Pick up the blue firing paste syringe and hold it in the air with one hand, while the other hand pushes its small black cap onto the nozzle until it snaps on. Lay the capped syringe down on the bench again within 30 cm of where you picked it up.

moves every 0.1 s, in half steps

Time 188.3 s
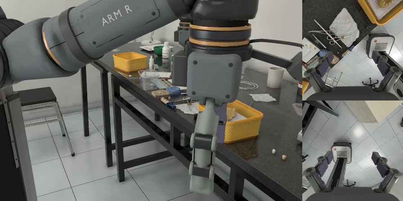C521 R521550330500600500467500406106e448520355 L536569512500600500467500406106e476463538

R497498500500500500494 L496496501500500500492
R496504508506492498500 L491498504502504503500e474542504
R491514521515480497489 L486504508506510505485
R487522534523470494500 L483508510510516510500
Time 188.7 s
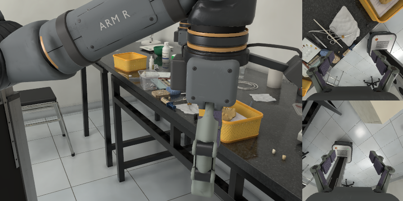C521 R520552332501600506474506403095e447521354 L535569513497600502463501407098e473469539

R486524539526468491493 L481512511513518511482
R485524541527468490500 L480512510511518512500
R484526543527468490492 L481512511513518511492
R484526543529470489500 L481510511511516512500
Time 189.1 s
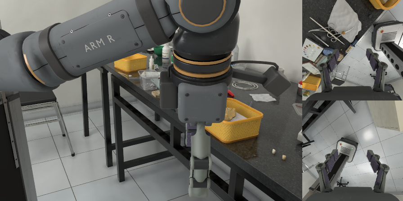C521 R518557340504597523496523403083e442523353 L532572516491599510452504412077e467484536

R484528546528472487492 L482512513513516511489
R481528548529474486500 L481510511511518512500
R480528551530474483491 L481512511511518512490
R480530551532476482500 L479510512513518511500
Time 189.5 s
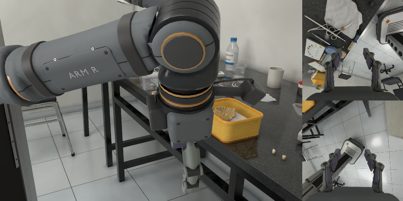C521 R515562350507591542516540410069e436525353 L529575518484597518442506419062e465493533

R481530553533478481491 L481512514513518511490
R480532554533480481500 L481510511513518511500
R479532557534482478490 L482510513512516513490
R478534558532486477500 L484510512511516512500
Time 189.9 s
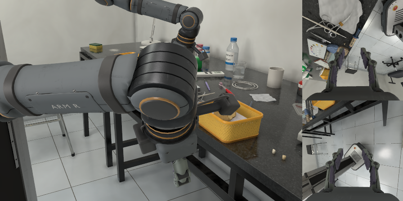C521 R512569360511578561533555423054e430528353 L527577520480594527433507426047e464500529

R478532558534488475489 L482512513511518512491
R478534558533492474500 L482512513513518511500
R480534558535496473488 L483512510513518511493
R480536558535500473500 L484512512513518511500
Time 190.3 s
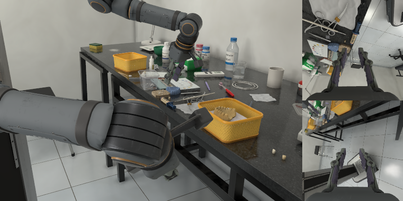C521 R508575372520561577547563438037e422529355 L524580523477590537424507435035e462505524

R482536560532502472493 L485512511511518512500
R483536559531508471500 L485512511511518512500
R485536558529512472500 L485512511511518512500
R485536555527518473500 L485512511513518511500
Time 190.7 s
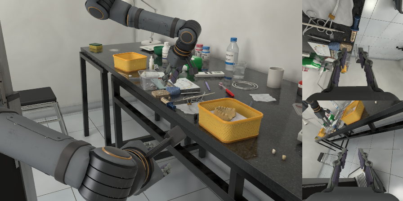C521 R506582383533540586556565448034e416531360 L521583525475585546417505445035e461510520

R489534553526522474500 L487512509513518511500
R492532547524526475500 L489514508511518512500
R498532541521530478500 L490514510511518512500
R503532535517534483500 L491516511510516510500
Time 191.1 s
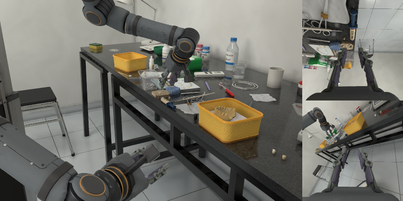C521 R505589392553520583557564448034e413531366 L520586527474580555411502455035e459515515

R508528531512538486500 L493518510511514509500
R507520520509530491500 L493516507507510507500
R501510509504516495500 L494508502
hold
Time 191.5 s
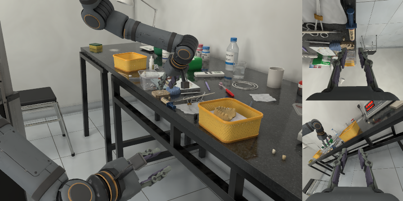C521 R507592396566513574552564443034e411531371 L519589529474576559408500460035e459518511

hold
R499498498
hold
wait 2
R496496498 L494496499
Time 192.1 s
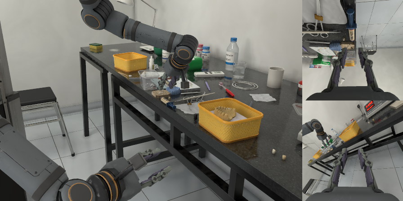C521 R507592395566513574552564443034e411531371 L519589529474576559408500460035e458518511

hold
hold
R497498500
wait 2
L495520511500500500496
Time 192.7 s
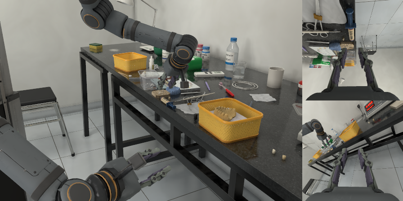C521 R506592395566513574552564443034e411531371 L519589529474576559408500460035e458518511

L492542523
L488556528
L491554521
L493548515500502497500
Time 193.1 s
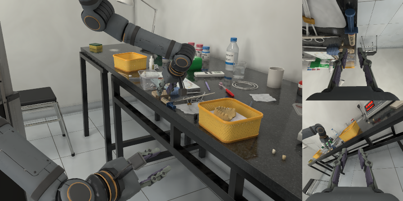C521 R506592395566513574552564443034e411531371 L517598533474576559408499460031e459519508

L494540509
L495524504
hold
hold
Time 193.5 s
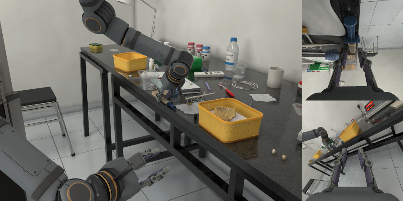C521 R506592395566513574552564443034e411531371 L517604535475576560408500461031e460521506

hold
L499496498500500500470
hold
hold
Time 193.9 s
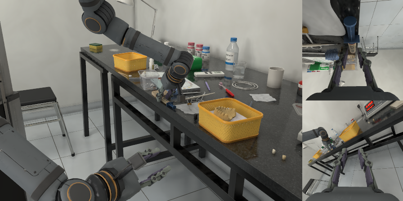C521 R506592395566513574552564443034e411531371 L517603534475576560408500461025e460521506

L497498500
hold
hold
hold
hold
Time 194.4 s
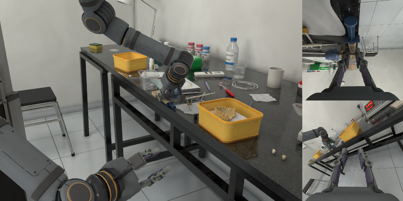C521 R506592395566513574552564443034e411531371 L517603534475576560408500461016e460521506

L493478483494500502500
L488460462486502505500
L486456439474502509500
L487466423465502513500
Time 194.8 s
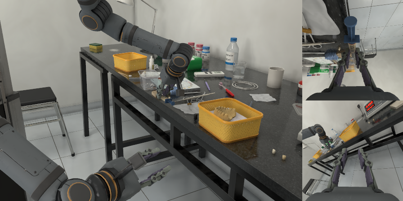C521 R506592395566513574552564443034e411531371 L515598527473581551408493463016e457519510

L488478405460502516500
L492484390460502516500
L493490377460502516500
L494494371461502514500
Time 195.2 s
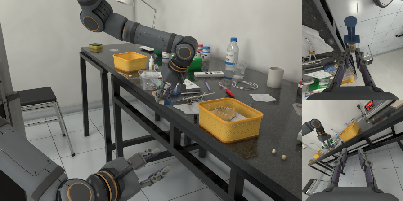C521 R507592395566513574552564443034e411531371 L513595507465588531409475468016e458520508

L495498370462502512500
L495500370465502513500
L495502370467502512500
L495502370467502512500
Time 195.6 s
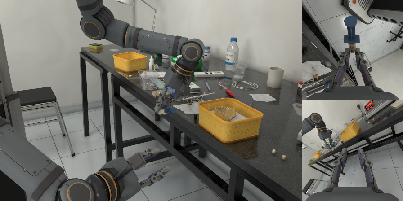C521 R506592395566513574552564443034e411531371 L513596483458590511411461477016e460525498

L496504372467502512500
L496506372467502512500
L496508372467502512500
L498508374467502512500
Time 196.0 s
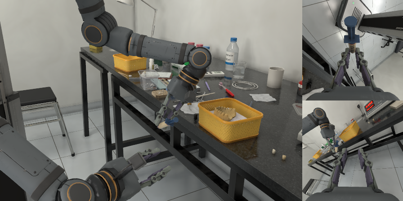C521 R506592395566513574552564443034e411531371 L512597459450587493414450488016e464528484

L498508374467502512500
L499508375465502510500
L499508375464502511500
L498506378462502512500
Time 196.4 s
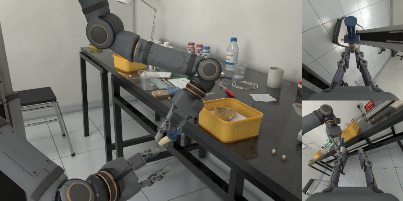C521 R506592395566513574552564443034e410531371 L512599435443578475419441502016e470528471

L499506385461502514500
L500504397459502512500
L500502411462500512500
L502500427465500510500
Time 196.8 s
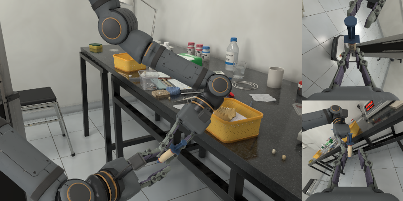C521 R506592395566513574552564443034e410531371 L512601416436564458425436518016e480523461

L502500454477500506500
hold
L499498498
hold
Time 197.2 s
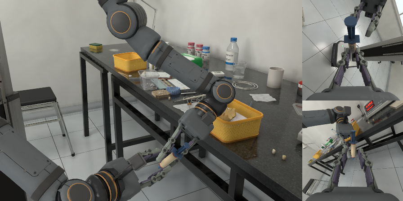C521 R506592395566513574552564443034e410531371 L513601412434560454426437523016e487519458

hold
R512500513498500501496
R526504526
R533504533
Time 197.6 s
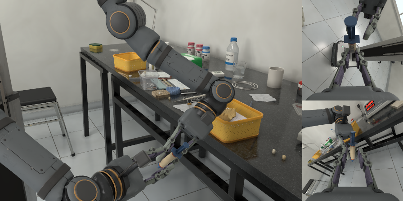C521 R509593398566513574551564443030e412531372 L512601412435560454426437523016e487519458

R529506533
R524504527
R519502523
R511500515
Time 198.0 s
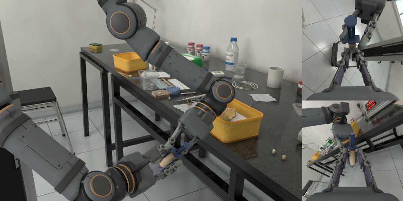C521 R514594403566513574551564443030e418531374 L513601412434560454426437523016e486519458

hold
hold
hold
R497498500500500500470
hold
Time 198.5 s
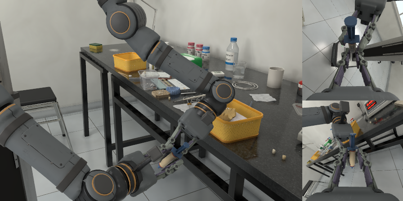C521 R515594404566514574551564442030e419530375 L513601412434560454426437523016e486519458

hold
hold
hold
hold
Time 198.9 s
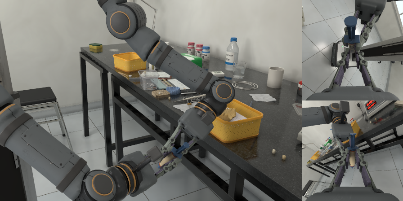C521 R515594404566514574551564442016e419530375 L513601412434560454426437523016e487519458

hold
hold
L498498501500500500515
hold
R500498500
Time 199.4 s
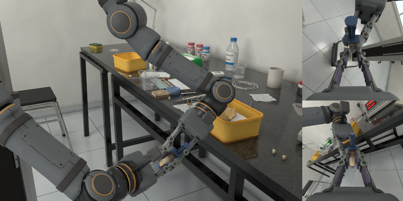C521 R515594404566514574551564442016e419530375 L513601412434560454426437523029e487519458

hold
hold
hold
L505490514502502496500
L521476539503508490500
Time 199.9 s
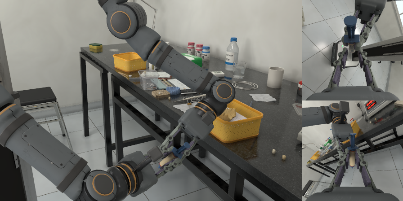C521 R515594404566514574551564442016e419530375 L513600412435560454426437523031e486519458

L529470558507514483500
L528472559510520476500
L520478555512524472500
L517480552511528470500
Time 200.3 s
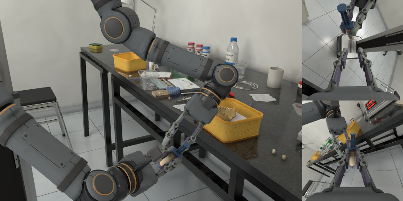C521 R515594404566514574551564442016e419530375 L519596423440572465420447528031e481523464

L515482556511528470500
L515482556512528469500
R502498496505502506500 L513482559512528469500
R509496491516506516500 L514482561513528471500
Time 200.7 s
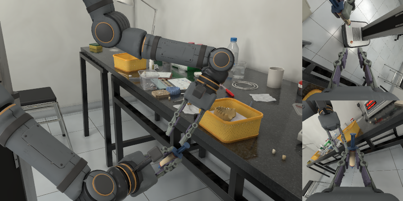C521 R515594403566514574550565443016e419530375 L522592433451585481417461540031e474526467

R516496488525510524500 L513484562513528471500
R518496487527512527500 L513484562512526469500
R518496487527514527500 L513484562512526469500
R518494487527514527500 L511484563512526469500
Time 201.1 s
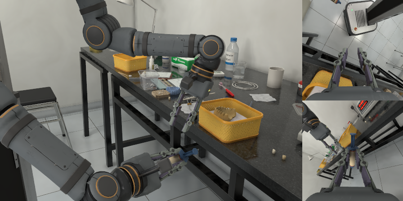C521 R518594401569513571535581452016e421530374 L525590445467594495418474551031e466529473

R518494487527514527500 L511486563513528471500
R519494486528512529500 L510488565513528471500
R518496487528512529500 L511488563512528469500
R519496486527512527500 L510488562512526469500
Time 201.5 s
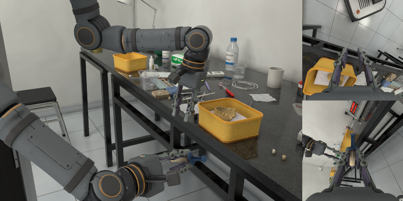C521 R522593399572513568515593466016e423530373 L527587457487599507425485564031e458530480

R518496487527514527500 L510488559512526469500
R518496487527514527500 L510490559512526469500
R518496487527514527500 L509492557512528469500
R519494486529514526500 L509494557512526469500
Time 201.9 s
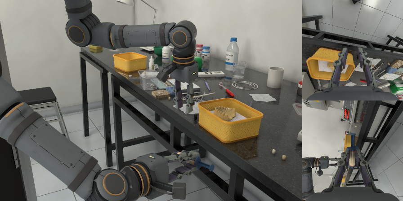C521 R526593396576515564495598483016e424530373 L530586469509598515435494576031e449528490

R519494486529514526500 L509496553512526469500
R517496486527512527500 L509496550512526469500
R517496486527512527500 L509498547514528468500
R517496486527512527500 L510500545514528468500
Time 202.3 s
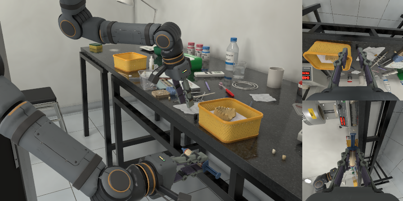C521 R530592394578517560477597502016e425530373 L532585479531593519448500586031e441524502

R519496486527512527500 L509502540512526469500
R523496484526512526500 L509502536512526469500
R521494485520510520500 L511504532511526467500
L510508527511528467500
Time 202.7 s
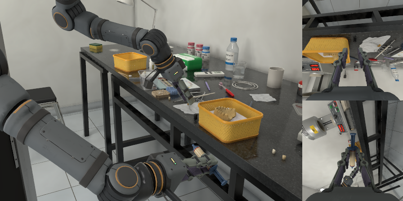C521 R534592391579520558462590520016e427530372 L534586486552583519464502593031e434518510

L510512525512526469500
L512520521512524472500
R497498500502500499500 L511520515508518480500
hold
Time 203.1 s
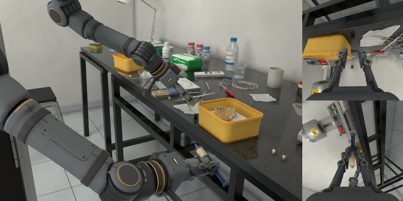C521 R534591391579521557461590521016e427529372 L537589490569571514480500598031e430515512

L501504502502502496500
hold
L497498500
hold
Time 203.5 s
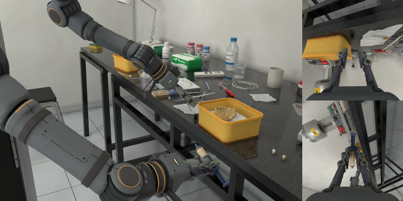C521 R535591391579520557461590522016e427529372 L537590490570570514481500598031e430516512

L500508500500500500497
L511528502
L518546502
L517550500
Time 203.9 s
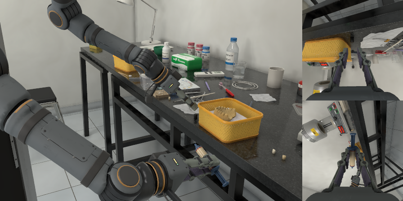C521 R535591391579521557461590522016e427529372 L539595491570570514481500598028e432518509

L512544499
L506536501
L501526502
hold
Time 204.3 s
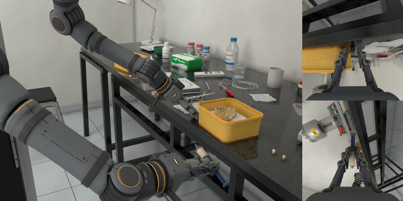C521 R535591391579520557461590522016e427529372 L541603491570570514481500598028e434522503

hold
L499496498
hold
hold
L499498498500500500473
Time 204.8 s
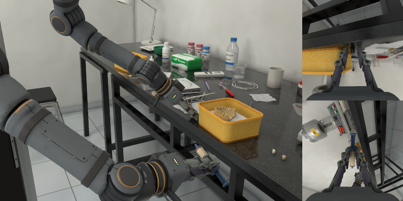C521 R535591391579520557461590522016e427529372 L541603491570570514481500598028e434522503

hold
hold
hold
hold
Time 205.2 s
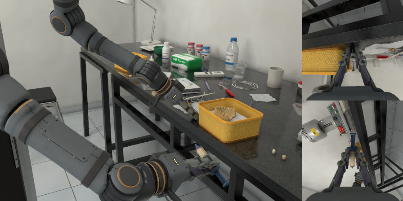C521 R535591391579520557461590522016e427529372 L541603491570570514481500598012e435522503

hold
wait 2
L488492497495486506500
L480486492489474513500
L473484487487466517500
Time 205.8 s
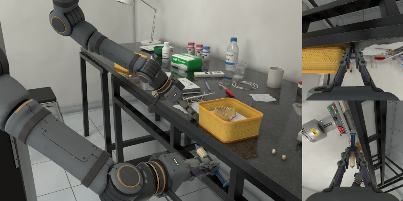C521 R535591391579520557461590522016e427529372 L540602490566573517473502596012e434522503

L473486487486464518500
L477488485484464516500
L477490482483464517500
L477492482483466517500
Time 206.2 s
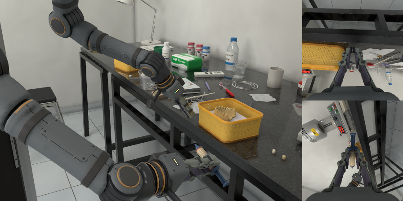C521 R535591391579520557461590522016e427529372 L536600488553582523451507587012e435523500

R497498500 L479492481483466517500
L480492480483466517500
L482492476480466517500
L481492474480466517500
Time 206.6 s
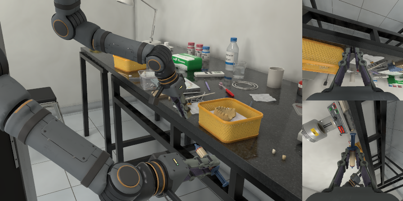C521 R535591391579520557461590522016e427529372 L532599484538590523432510573012e437525498

L483492473480466517500
L485492472483466517500
L488490469483466517500
L487490468483466517500
